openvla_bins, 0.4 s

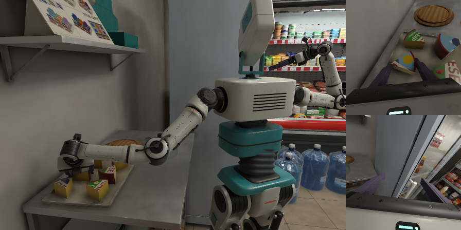R 633 -302 1272, -58 17 80, 72 -36 60, 128. L -417 263 944, -22 53 82, 95 -9 31, 79. Base. Camera 525, -1 -97 -25

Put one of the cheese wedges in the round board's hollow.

128 128 128 128 128 128 255 128 123 126 128 128 128 152 128 128 128
